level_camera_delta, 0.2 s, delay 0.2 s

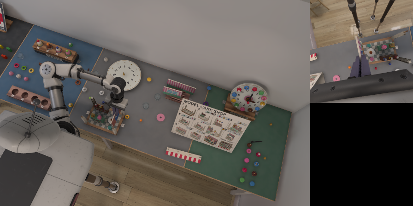R -169 1403 467, -13 94 -33, -94 -1 34, 3. Base. Camera 1643, 3 94 35, 100 -3 0

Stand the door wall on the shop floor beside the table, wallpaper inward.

R500511500500500500497 B500500500
